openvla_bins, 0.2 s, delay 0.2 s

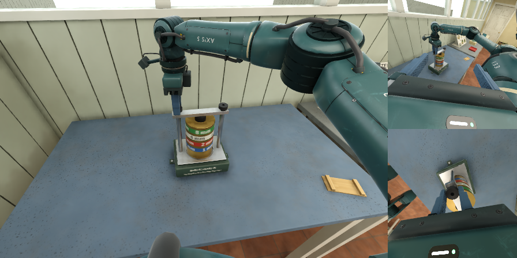R -51 -66 530, 1 77 64, 3 -64 77, 29. L -297 -12 101, 77 -27 57, 62 53 -58, 110. Base. Head -8 40. Camera 547, 0 -77 -64

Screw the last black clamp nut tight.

129 128 128 128 192 182 34 128 128 128 128 128 128 255 128 128 128 128 128
